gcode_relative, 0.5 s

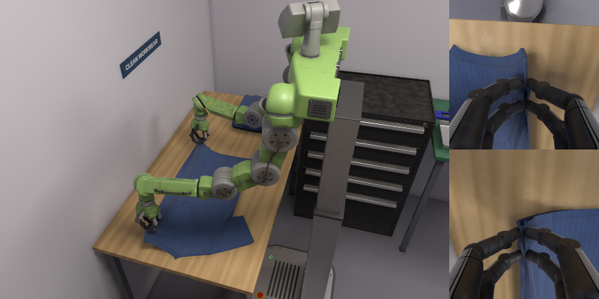R 601 -292 105, 12 0 -99, -99 0 -12, 1, tips 18 -10 144, 18 6 143, -18 8 144, -18 -9 144. L 593 309 106, 11 0 -99, 99 -1 11, 1, tips 18 9 144, 18 -8 144, -18 -7 144, -18 8 145. Base. Camera -82 1158 1344, 27 -72 -63, -95 -32 -4

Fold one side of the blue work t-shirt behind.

T1 G91 G1 X27.9 Y-0.1 Z-39.6 A0.0 B3.3 C0.1 S0.0
T1 M100 (index) 0.0 -1.2 -1.1
T2 G91 G1 X28.2 Y-0.2 Z-39.6 A0.1 B3.6 C0.0 S0.0
